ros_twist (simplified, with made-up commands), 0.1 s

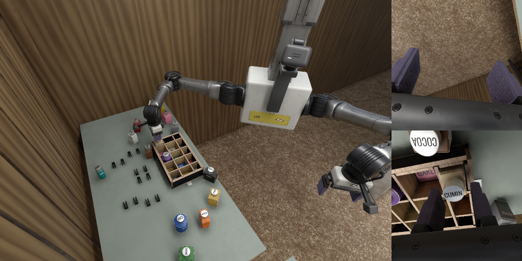R 259 -601 120, 1 0 -100, -76 -65 -1, 38. L 552 192 334, 0 0 -100, 0 -100 0, 94. Camera 1001 -194 961, -70 -16 -70, -23 97 0

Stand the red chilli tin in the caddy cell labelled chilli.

right_twist: {linear: {x: -0.114, y: -0.195, z: 0.019}, angular: {x: 0.01, y: 0.05, z: -0.34}}
right_gripper: {position: 0.038}
left_twist: {linear: {x: 0.001, y: -0.001, z: 0.000}, angular: {x: 0.00, y: 0.00, z: 0.00}}
left_gripper: {position: 0.094}
